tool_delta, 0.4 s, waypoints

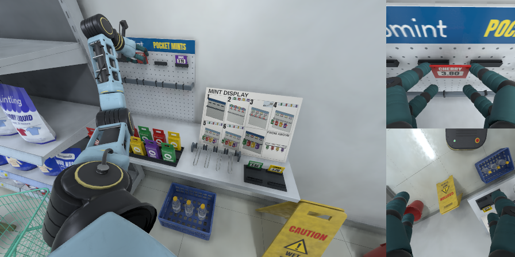R 349 170 21, 0 100 0, -70 0 71, 112, tips 19 -66 131, 19 66 131, -19 66 131, -19 -66 131. L -249 175 721, 23 56 79, 96 -1 -27, 52, tips 18 33 131, 19 -35 131, -19 -27 131, -19 27 131. Base. Head 45 40. Camera 560, 0 64 77, 100 0 0

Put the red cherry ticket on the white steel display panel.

R500500500 L525463499502501500485t500496500i500507499m500499500r500501500 B500500500 E499500
